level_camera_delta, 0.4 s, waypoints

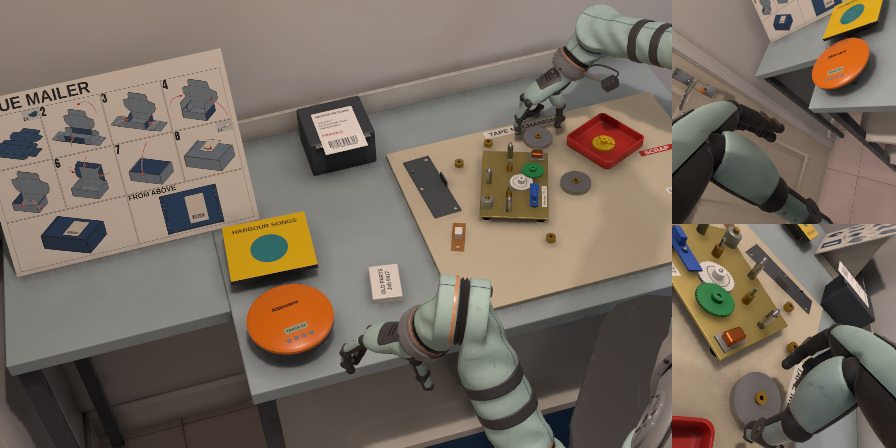R 267 1178 1368, 0 100 0, -99 0 -16, 40, tips 13 3 104, 13 75 105, 6 36 62. L -16 1028 739, 0 100 0, 92 0 -40, 81, tips 13 10 103, 18 -89 104, 3 -89 105. Base. Camera 1222, -6 71 70, 100 8 0

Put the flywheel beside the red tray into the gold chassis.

R502522502501500500499t500500500i500500500m500500500 L500500500 B500500500
